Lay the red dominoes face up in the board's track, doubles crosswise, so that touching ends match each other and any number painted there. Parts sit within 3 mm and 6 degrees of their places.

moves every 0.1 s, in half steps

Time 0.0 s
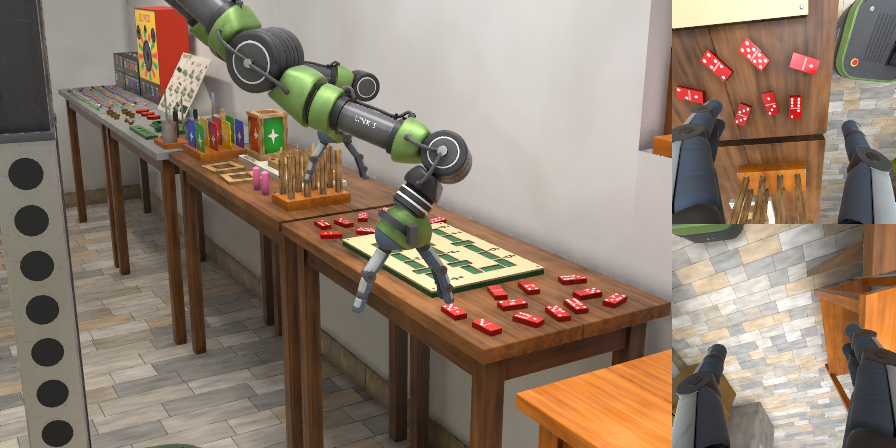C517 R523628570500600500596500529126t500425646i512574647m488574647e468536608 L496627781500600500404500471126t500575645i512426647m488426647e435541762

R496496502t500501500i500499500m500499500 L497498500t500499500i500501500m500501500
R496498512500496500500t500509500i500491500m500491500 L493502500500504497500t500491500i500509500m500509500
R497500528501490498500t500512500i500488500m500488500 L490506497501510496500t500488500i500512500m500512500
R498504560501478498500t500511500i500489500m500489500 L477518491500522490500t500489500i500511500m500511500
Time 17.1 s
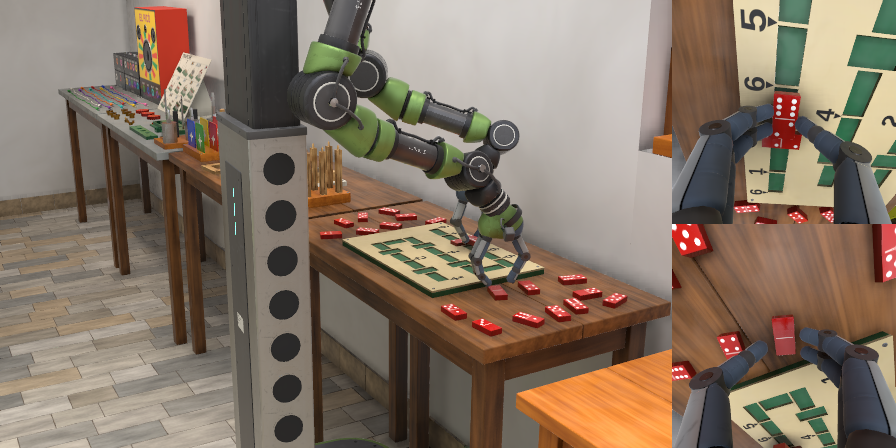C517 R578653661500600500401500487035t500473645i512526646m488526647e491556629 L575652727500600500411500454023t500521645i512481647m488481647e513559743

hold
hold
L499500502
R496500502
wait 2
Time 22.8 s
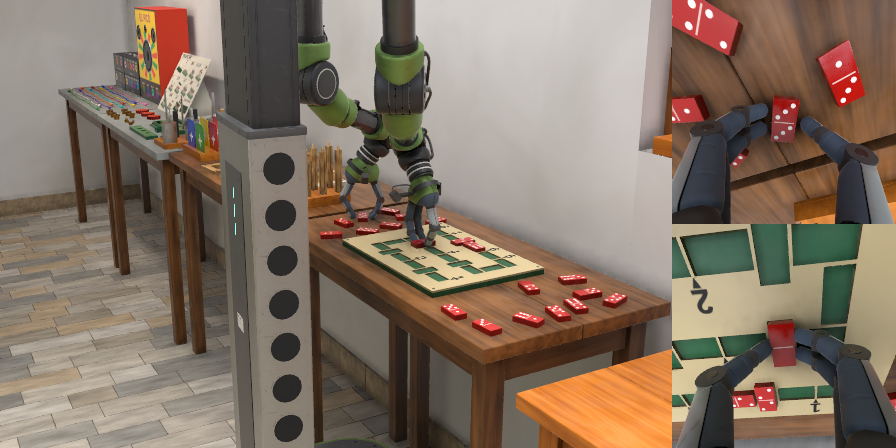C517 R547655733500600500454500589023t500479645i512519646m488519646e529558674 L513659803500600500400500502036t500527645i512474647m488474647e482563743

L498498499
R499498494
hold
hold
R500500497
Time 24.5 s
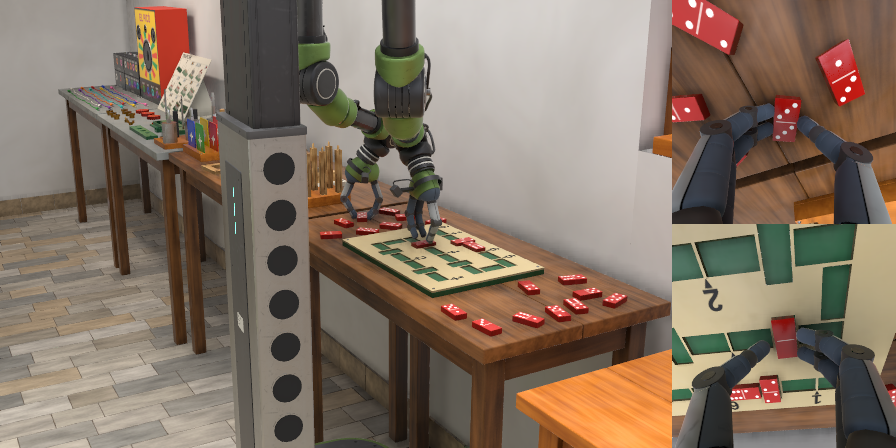C517 R548651732501600502457499590030t500476645i512522646m488522646e528560668 L513658803500600500400500502025t500523646i512482647m488482647e482563742

R552460397515550496500t500499500i500502500 L514440463508482496500t500489497i500505498m500504498
R562474377515560496500 L530426428513462489500t500490497m500505498
R567486366510564497500 L547436393513442482500i500506498m500506498
R568494364506566499500 L559458370506428477500t500493498i500507498m500507498
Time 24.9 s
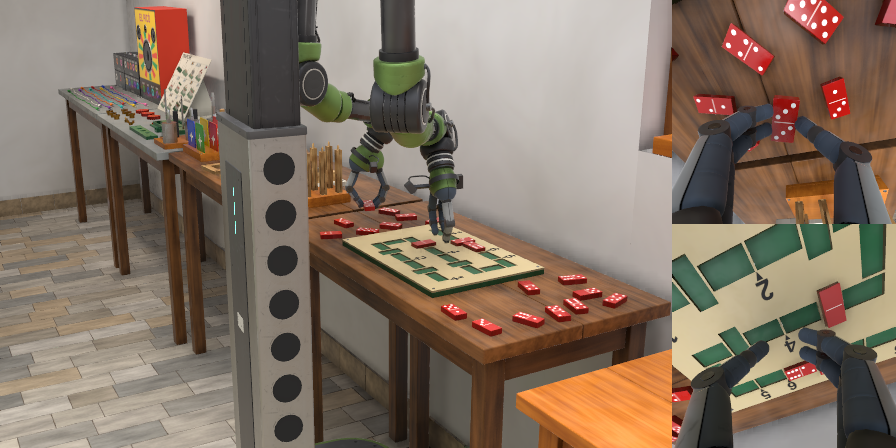C517 R558646713504600509488492599032t500475645i512524646m488524646e526563647 L518648794505600507401506484023t500520645i512481647m488481647e474562736

R569498367503568500500 L565480359495420479500
R570500368500568500500 L568492354486416482500
R570500368498568499500 L569498353480416490500
R570500368498568499500 L570502351475416497500
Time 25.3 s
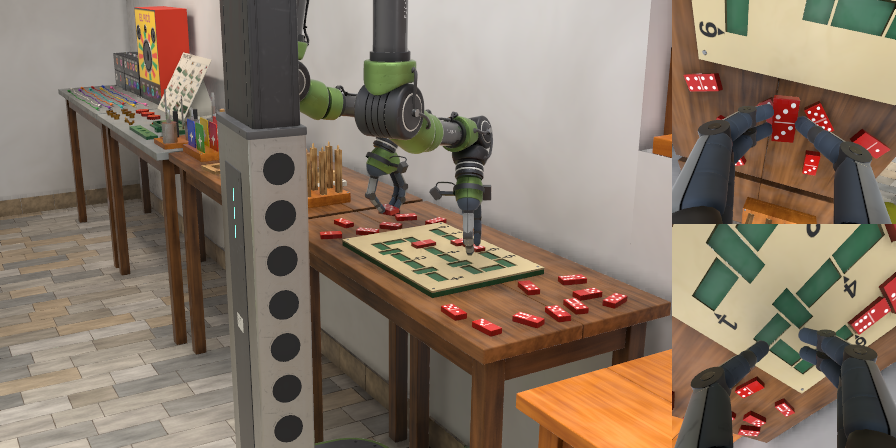C517 R570645690507599508528490596032t500475645i512524646m488524646e521563638 L530645770512599508421514441023t500521645i512481647m488481647e466561735

R569500367500568497500 L572504352478414506500
R570498365500568497500 L573506351481414516500
R570498365499568494500 L573506351486414517500
R571498367500568493500 L572504349489414512500
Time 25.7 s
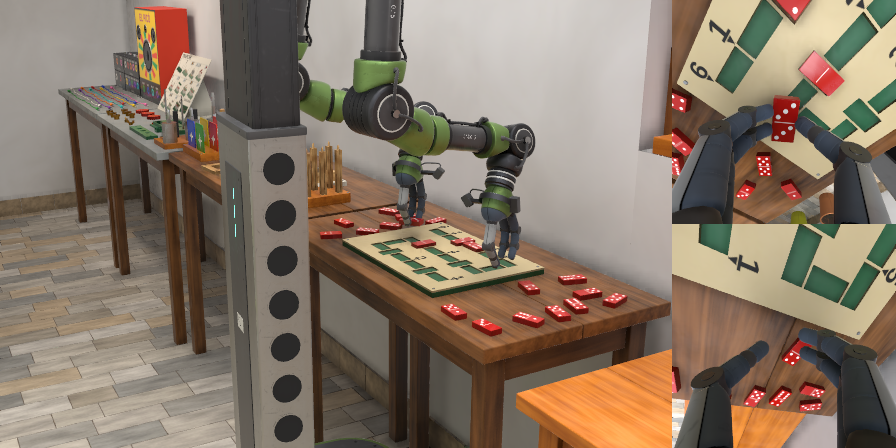C517 R583645668510599505563489577032t500475645i512524646m488524646e516563638 L542646745503600503459504409023t500521645i512481647m488481647e468562743

R570500368499568494500 L570502348494412505500
R570502368500568497500 L570500348494412501500
R570510373499564502500 L569502350496414499500
R565520382500560507500 L566506358496418499500
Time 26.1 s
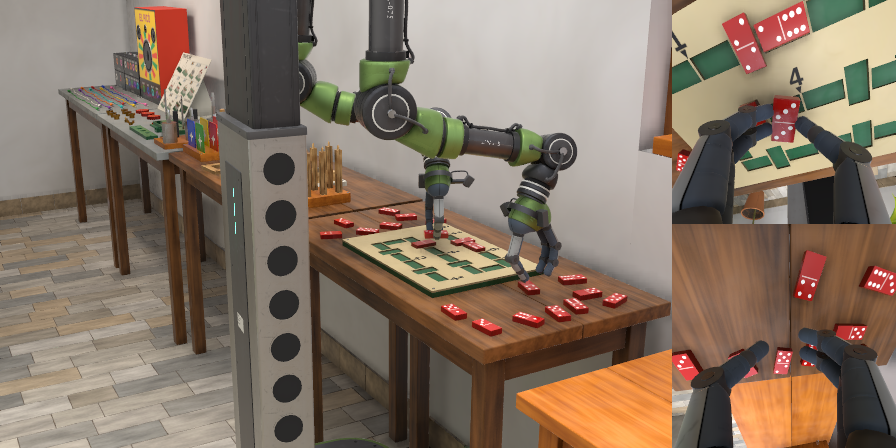C517 R593645648513599502586488550032t500475645i512524646m488524646e521563643 L553646723499600502502502400023t500521645i512481647m488481647e473563748

R551528409499546514500 L558512374495428496500
R536532440500530520500 L549518397495442496500
R518528468499514519500 L531522433497462498500
R507522487501506513500 L516524464
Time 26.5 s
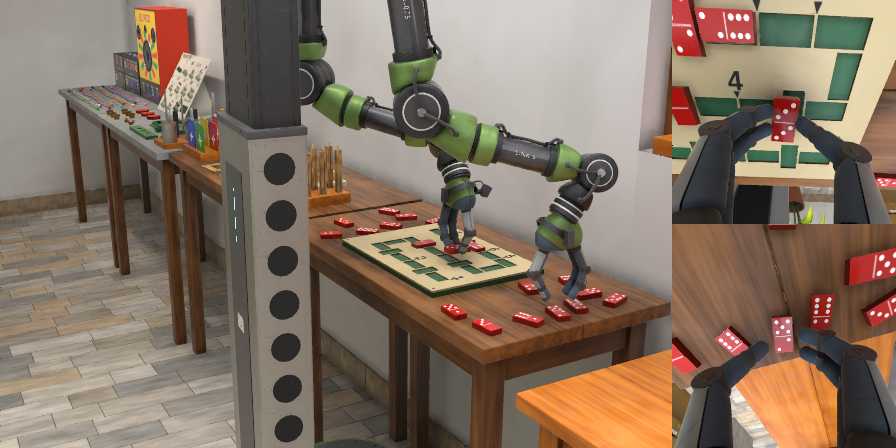C517 R602650633505600500596496527033t500475645i512524646m488524646e537563642 L563649702499600500541501409023t500521645i512481647m488481647e481563747

R500512497500502507500 L504518488500492497500
hold
hold
L497500500498500499500
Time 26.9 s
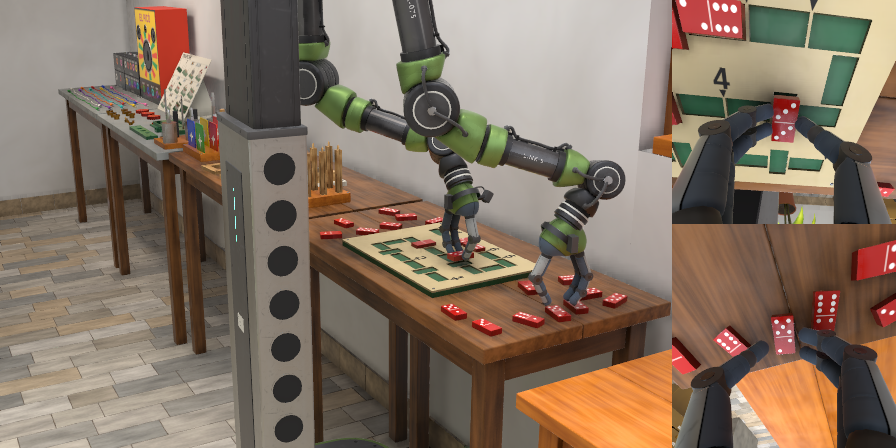C517 R602653632500600500597500525033t500475645i512524646m488524646e540562642 L564652700500600500546500411023t500521645i512481647m488481647e483563747

hold
hold
hold
R497512500 L497506500
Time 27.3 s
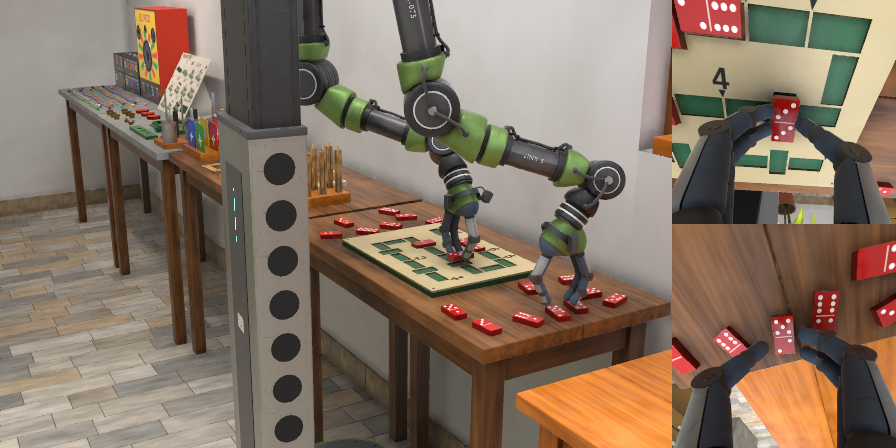C517 R602653632500600499597500526033t500475645i512524646m488524646e540562642 L564652700500600500546500411023t500521645i512481647m488481647e482563747

R497526500 L497514500
R497532500 L497518500
R497530500 L497518500
R499518502
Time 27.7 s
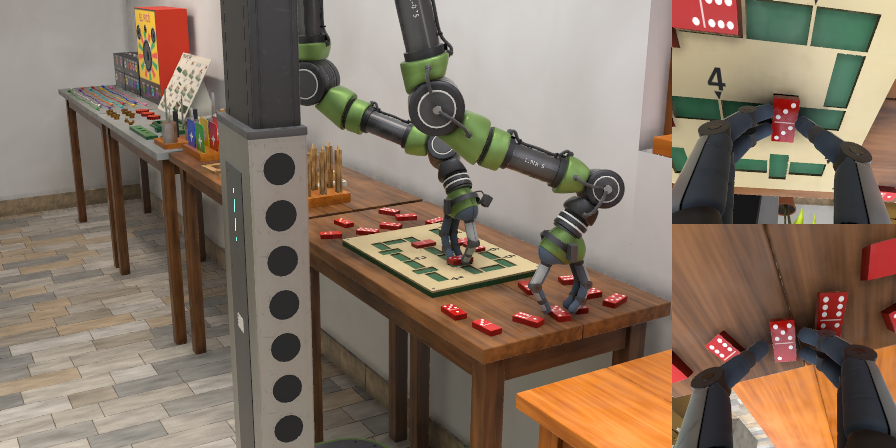C517 R602658632500600499597500525033t500475645i512524646m488524646e543562642 L564655700500600500546500411023t500521645i512481647m488481647e483563747

hold
R497502500
hold
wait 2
Rt500504500i500496500m500495500 Lt500496499i500503499m500503499
